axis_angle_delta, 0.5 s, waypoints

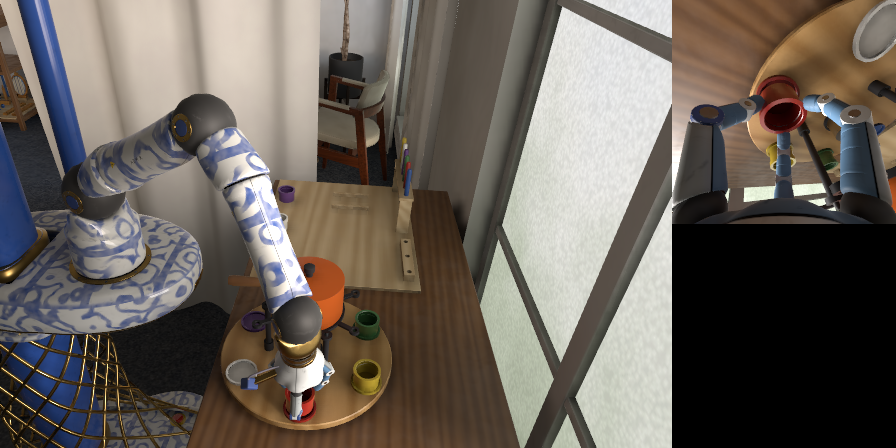R 483 -201 71, -1 24 -97, 0 97 24, 50, tips 0 -33 146, 29 16 146, -29 16 146. Base. Camera 549 -806 840, -2 84 -54, 100 6 5

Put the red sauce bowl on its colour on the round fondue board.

position: 0.0 0.2 -0.9; rotation: -0.33 -0.94 0.03 0.4; gripper: 3.6; thumb: 0.0 1.3 -0.4; index: -1.5 -0.8 -0.6; middle: 1.6 -0.9 -0.6
base: 0.0 0.0 0.0
